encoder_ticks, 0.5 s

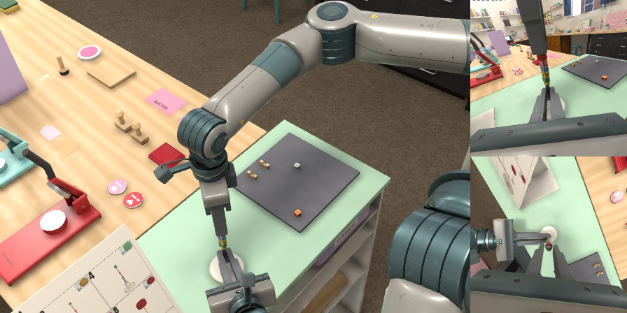R joints 88 -14 -94 78 -92 86 38, 502 236 979, 0 0 -100, 81 -59 1, 23. L joints -21 40 -10 126 -144 24 -5, 498 240 867, 81 -48 -34, -51 -86 -1, 9. Torso joints 771. Base. Camera -4 624 1833, 52 -46 -72, -73 -68 -8
3044,1886,973,2931,1002,3025,2478,23,1812,2500,1939,3486,404,2319,1996,9,771,0,0,2048

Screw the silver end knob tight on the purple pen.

3050,1887,966,2931,1009,3014,1658,23,1813,2499,1939,3486,403,2322,1997,0,770,0,0,2048
